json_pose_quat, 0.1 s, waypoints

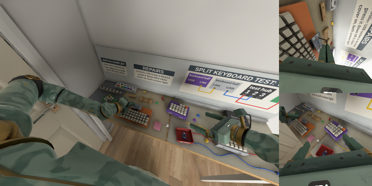R 423 -178 174, 51 64 -58, 78 -62 0, 110. L 453 207 84, 78 -35 -52, 42 -33 85, 2. Base. Head 21 47. Camera 117 28 598, 64 24 -73, 36 -93 0
{"right": {"position": [0.423, -0.178, 0.174], "rotation": [0.200, -0.799, -0.386, -0.414], "gripper": 0.110}, "left": {"position": [0.453, 0.207, 0.084], "rotation": [0.396, 0.760, 0.425, 0.291], "gripper": 0.002}, "base": [0.000, 0.000, 0.000], "head": [0.363, 0.821]}

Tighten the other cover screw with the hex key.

{"right": {"position": [0.422, -0.178, 0.174], "rotation": [0.200, -0.799, -0.386, -0.415]}, "left": {"position": [0.455, 0.202, 0.088], "rotation": [0.390, 0.752, 0.440, 0.299], "gripper": 0.000}, "head": [0.362, 0.821]}
